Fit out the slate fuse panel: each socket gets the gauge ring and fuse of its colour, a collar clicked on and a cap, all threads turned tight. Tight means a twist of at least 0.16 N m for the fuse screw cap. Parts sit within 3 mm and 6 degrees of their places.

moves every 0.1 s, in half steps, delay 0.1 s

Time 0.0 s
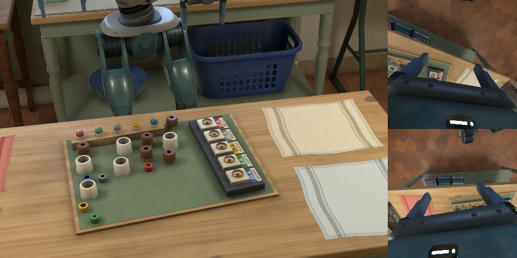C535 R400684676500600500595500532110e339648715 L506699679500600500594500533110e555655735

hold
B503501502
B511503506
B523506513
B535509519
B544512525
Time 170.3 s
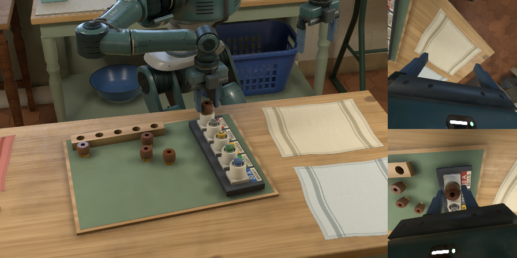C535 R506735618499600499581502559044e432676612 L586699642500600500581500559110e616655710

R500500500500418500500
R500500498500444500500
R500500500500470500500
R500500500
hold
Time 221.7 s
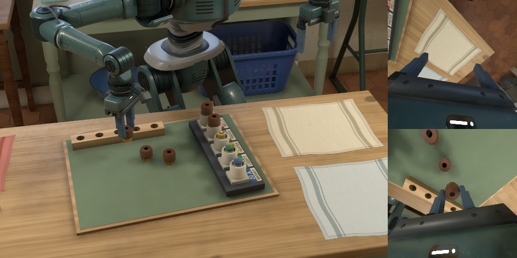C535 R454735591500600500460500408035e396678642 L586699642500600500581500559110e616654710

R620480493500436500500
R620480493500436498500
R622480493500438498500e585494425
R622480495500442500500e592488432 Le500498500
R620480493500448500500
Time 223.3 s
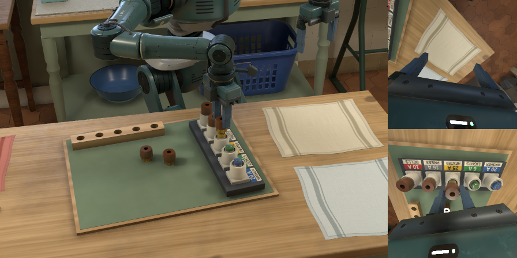C535 R515727588500600499552499414035e443676608 L586699642500600500581500559110e616654710

hold
R498506500
R498512500
R498514500
R500512498
hold
R500502500
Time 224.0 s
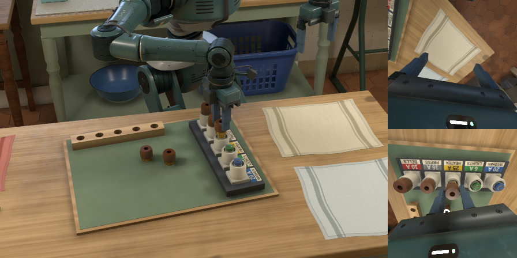C535 R515730588500600499552499414035e443677608 L586699642500600500581500559110e616654710

hold
hold
R500506500
R500514500
R502516500
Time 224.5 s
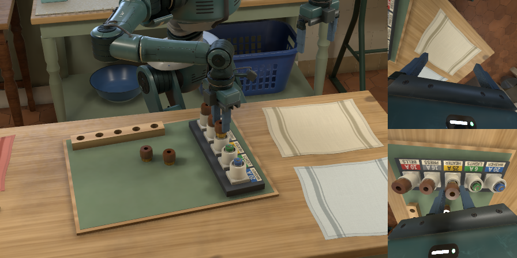C535 R515731588500600499552499414035e443677608 L586699642500600500581500559110e616654710

R502514500
hold
hold
hold
R500504502500518500500
R500504502500540500500
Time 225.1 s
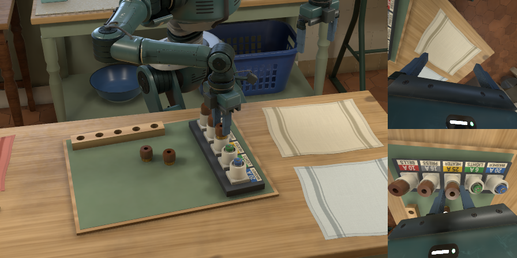C535 R515733587500600500552500414035e443678608 L586699642500600500581500559110e616654710

R500504502502568500500e496496500
R500504502502592500500
R500504502502602500500
R500504502502606500500
R500504502502606500500
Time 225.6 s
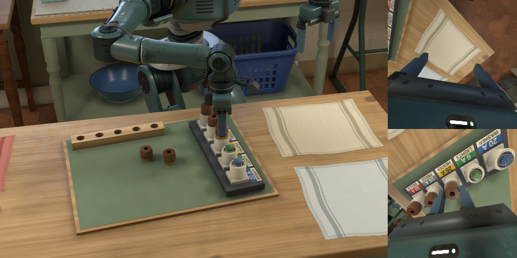C535 R515733587500600499490499400035e443678608 L586699642500600500581500559110e616654710

R500504500502606500500
R500504500502606498500e500496500 Le500502500
R500504500502606498500
R500504500502606498500
R500504500502608498500
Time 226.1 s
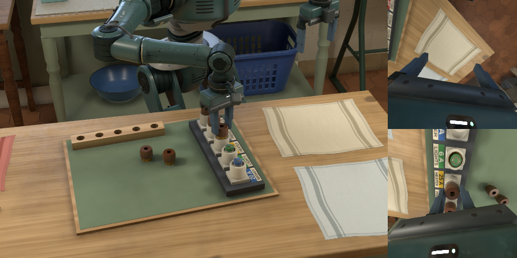C535 R515733587500600499413499450035e443678608 L586699642500600500581500559110e616654710

R502504500502608498500
R500504500502606498500
R500504500502608498500e496498500
R500504500502606498500
R500504498502608498500
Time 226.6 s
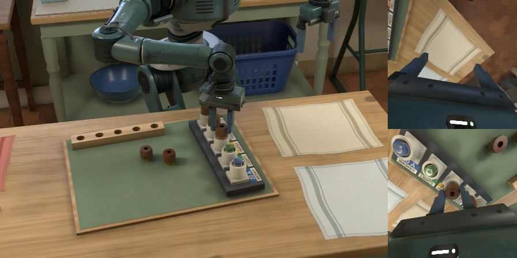C535 R515733587499600499410500543035e444678608 L586699642500600500581500559110e616654710

R500504498502604498500
R500504498500586498500
R500504498500564498500
R500504498500536500500
hold
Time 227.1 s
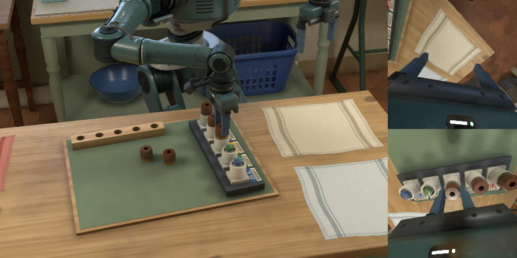C535 R515733587500600500469500595035e443678608 L586699642500600500581500559110e616654710

hold
R500500500
hold
hold
hold
R500502498500492500510
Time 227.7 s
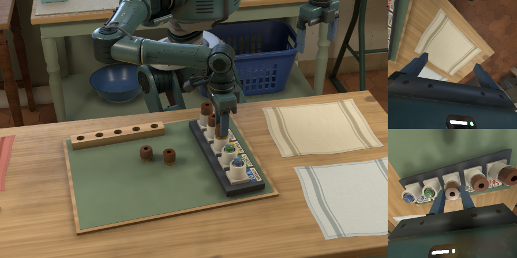C535 R515733587500600500474500597035e443678608 L586699642500600500581500559110e616654710

R500504498500478500509
R500504500500444500500
R500502500500414498500
R500500500498398498500
R500500500498396500500
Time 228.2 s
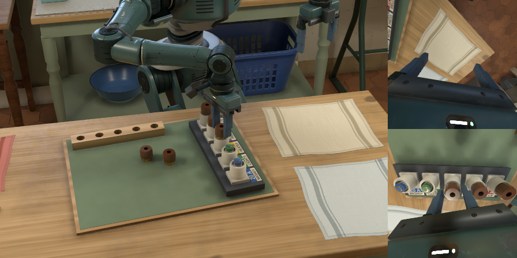C535 R515734587500600500441500580044e443679608 L586699642500600500581500559110e616654710

R500500500498394500500
R500500500500394500500
R498500500500394500500e498496500
R500500500498394500500
R500500500498396500500
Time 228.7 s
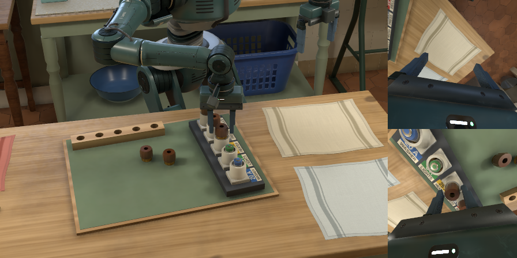C535 R515734587500600500400500497044e443679608 L586699642500600500581500559110e616654710

R500500500500394500500
R500500500500394500500
R500500500498394498500e496494500
R500500502498394498500
R500498500500394500500
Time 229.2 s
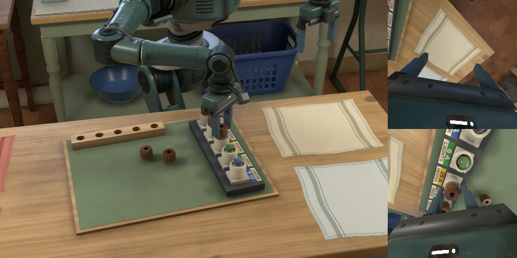C535 R515734587500600499445500416044e443679608 L586699642500600500581500559110e616654710

R500500500500392500500
R500502500500394500500
R500500500498394500500
R500500500498396500500
R500500500498396500500e498496500
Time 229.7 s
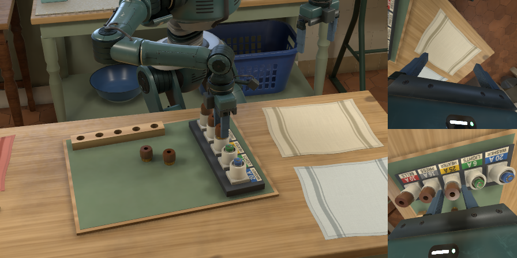C535 R515734587500600500538500407044e443679608 L586699642500600500581500559110e616654710

R500500500500392500500
R500498500500394500500
R500500502500394500500
R500500500500394500500
R500500500498394500500
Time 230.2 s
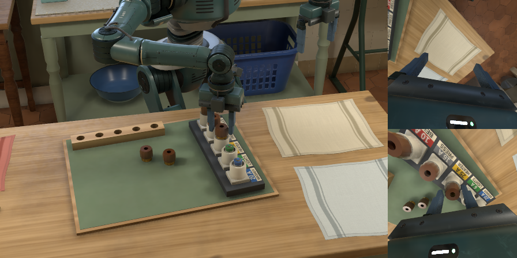C535 R515733588500600500598500478044e443679608 L586699642500600500581500559110e616654710

R500500500498394498500e496494500
R500500500500398500500
R500500500500420500500
R500502502500442500500
R500500500500470500500
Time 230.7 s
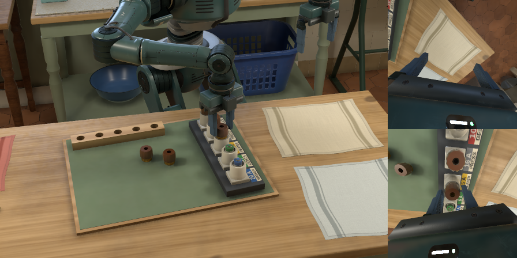C535 R515734588500600500575500566044e443679608 L586699642500600500581500559110e616654710

R500500500500490500500
R500500500
hold
R500500500500500500460
R500500500500500500460
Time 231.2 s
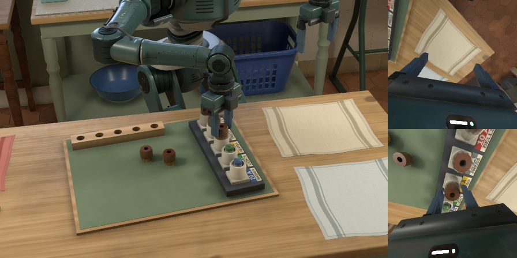C535 R515734588500600500569500572044e443679608 L586699642500600500581500559110e616654710

R500500500500500500462
hold
R500500500500504500500
R500500500500518500500
R500500500500540500500
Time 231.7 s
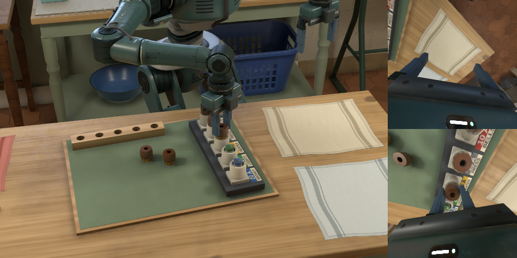C535 R515734588500600500570500572035e443679608 L586699642500600500581500559110e616654710

R500500500500570500500
R500500500500596500500
R500500500502610500500e498498500
R500500500502612500500
R500500500502612500500
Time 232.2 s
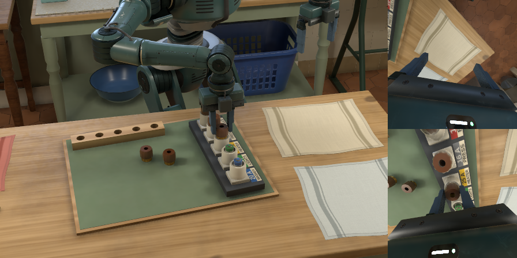C535 R515734588501600499599500512034e443679608 L586699642500600500581500559110e616654710

R500500500502614500500
R498500500502612500500e498498500
R498500500502612500500
R498500500502612500500
R498500500502614500500
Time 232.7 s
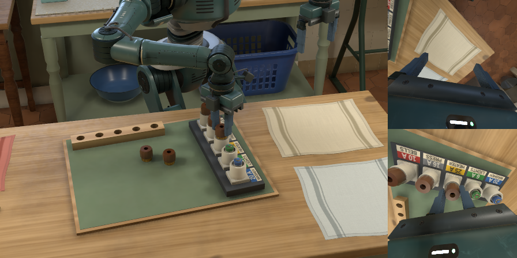C535 R515734588500600499563499422034e443679608 L586699642500600500581500559110e616654710

R498500500504612500500e498496500
R498500500504612500500
R496500502504612500500
R496500502504612500500
R496500502504614500500
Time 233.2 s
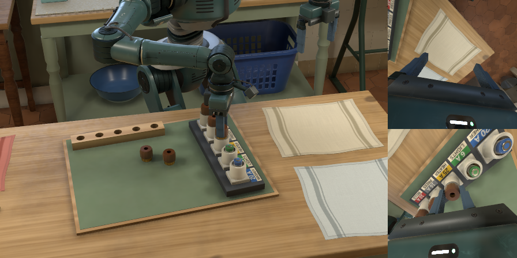C535 R516734587501600499466499406034e443679608 L586699642500600500581500559110e616654710

R498500502504614500500
R498500502504614500500e498498500
R498500502504610500500
R499500504504612498500
R499500504504612498500
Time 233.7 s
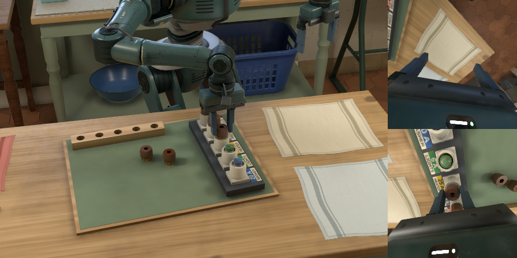C535 R515734587500600499402499480034e443679608 L586699642500600500581500559110e616654710

R499500504502612498500
R499500504502612498500e496496500
R500500504502614498500
R500500504502608498500
R500500502502588498500
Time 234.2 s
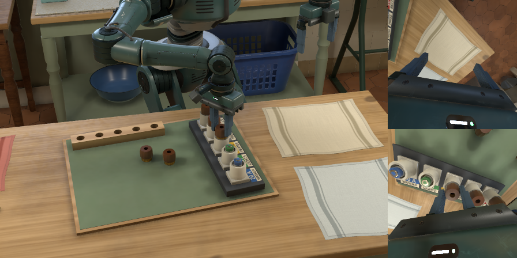C535 R515734587500600499432500574034e443679608 L586699642500600500581500559110e616654710

R500500502502564498500
R500500502502534500500
R500500502502512500500
hold
hold
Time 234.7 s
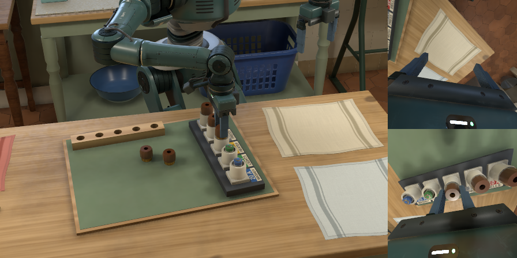C535 R515734587500600499475501597034e443680608 L586699642500600500581500559110e616654710

R500500502500492500510
R500500502500476500509
R500500500500444500500
R500500500500414500500
R500500500500398500500e498494500
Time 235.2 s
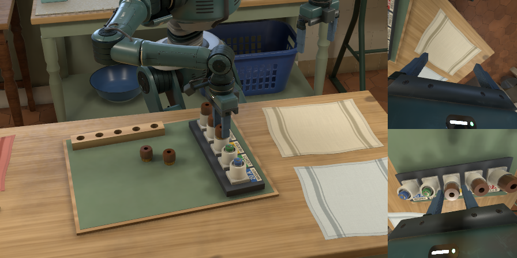C535 R515734588500600499456501590043e443680608 L586699642500600500581500559110e616654710

R500500500500392500500
R500500498500394500500
R500500500500396500500
R500500500498394498500
R500500500498394498500
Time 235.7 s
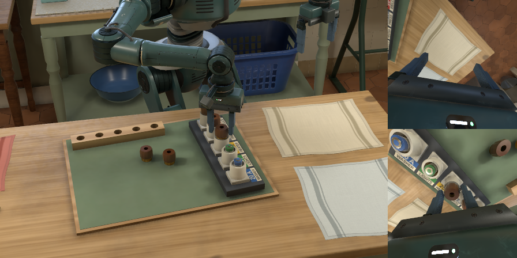C535 R515734588500600500402500517043e443679608 L586699642500600500581500559110e616654710

R500500500498392500500
R502500500500392500500e500496500
R502500500500392500500
R500500500498396500500
R500500500498394500500
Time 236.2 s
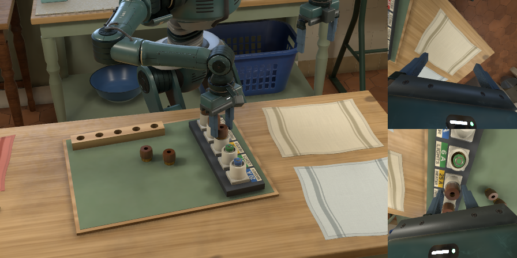C535 R515734588500600500430500428043e443679608 L586699642500600500581500559110e616653710

R500500500500394500500
R500500500500392500500
R500500500500394498500e498494500
R500500498498396498500
R500500498498394500500
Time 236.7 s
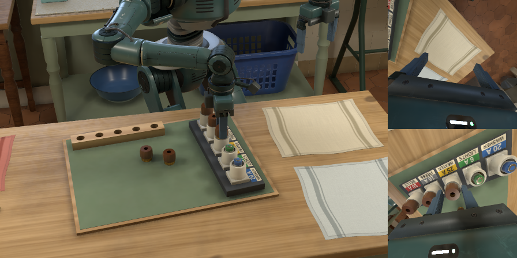C535 R515734588500600500519500402043e443679608 L586699642500600500581500559110e616653710

R500500500498394500500
R500500500500392500500
R498500500500394500500
R500500500500392500500
R500500500498394500500
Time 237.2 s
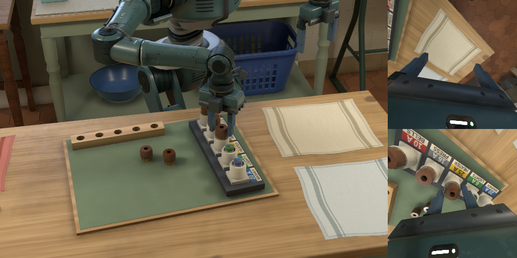C535 R515734587500600500592499460043e443679608 L586699642500600500581500559110e616653710

R500500500498394500500e502492498
R500500500498394500500
R500500500500398500500
R500498500500418500500
R500500500500442500500
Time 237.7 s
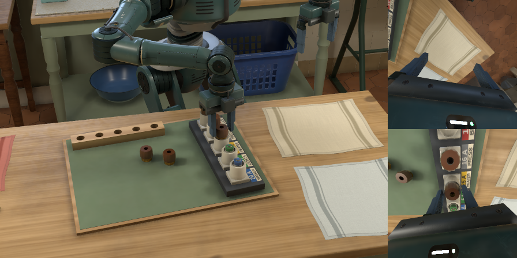C535 R515734587500600500585500552043e443679608 L586699642500600500581500559110e616654710

R500500500500470500500
hold
hold
R500500500500500500460
R500500500500500500460
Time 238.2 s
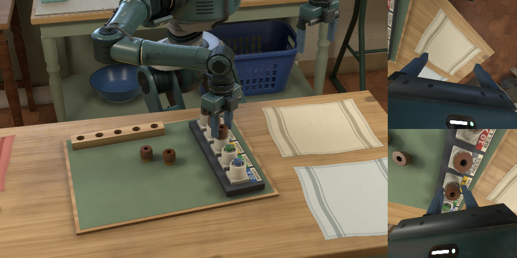C535 R515734587500600500569500573043e443679608 L586699642500600500581500559110e616654710

R500500500500500500462
hold
R500500498500504500500
R500500498500518500500
R500500498500538500500
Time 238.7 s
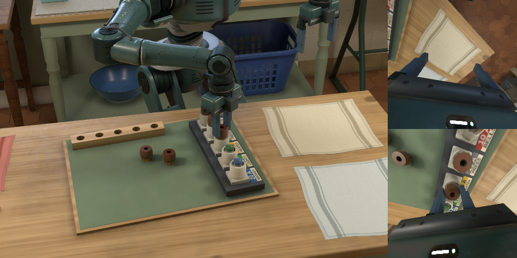C535 R515734587500600500569500572034e443679608 L586699642500600500581500559110e616654710

R500500498500570500500
R500500498500598500500
R500500498500612500500e500496500
R500500498502612500500
R500500498502614500500
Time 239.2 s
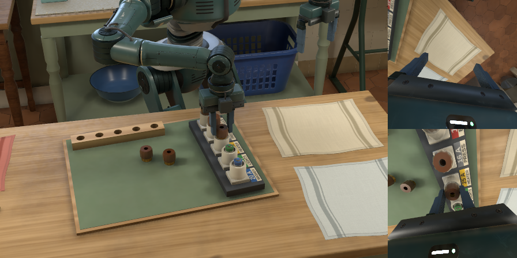C535 R515734587500600500599500514034e443679608 L586699642500600500581500559110e616654710

R500500498502614500500
R500500498502616500500
R500500498502614500500e498498500
R500500498502614500500
R500500498502616502500
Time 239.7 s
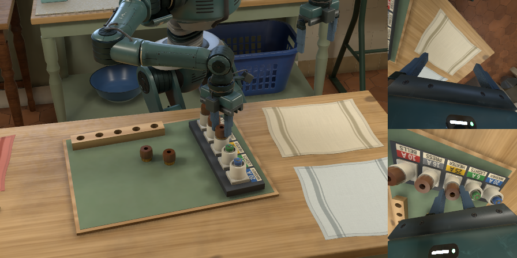C535 R515734587501600499555499417034e443679608 L586699642500600500581500559110e616654710

R500500498502614502500
R500500498502614500500
R500500500502612500500e498496500
R500500500504614500500
R500500500504614500500
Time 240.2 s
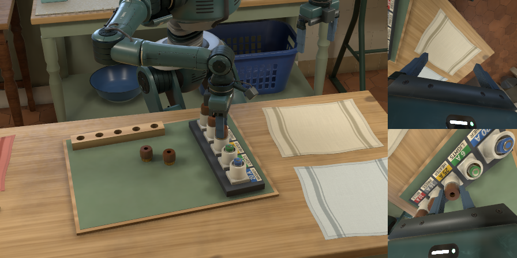C535 R515735587500600499467499406034e443679608 L586699642500600500581500559110e616654710

R500500500504612498500
R500500500502612498500
R500500500502612498500e496494500
R500500500502612498500
R500500500502612498500
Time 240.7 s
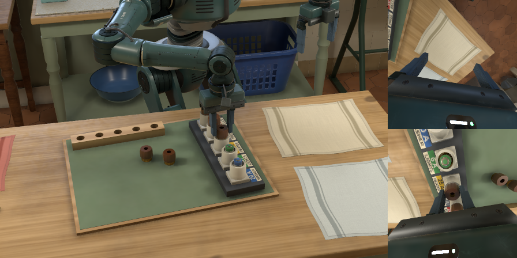C535 R515735587500600499402499480034e443679608 L586699642500600500581500559110e616654710

R500500500502614498500
R500500500502614498500
R500500500502612498500
R500500500502608500500
R500500500500590500500
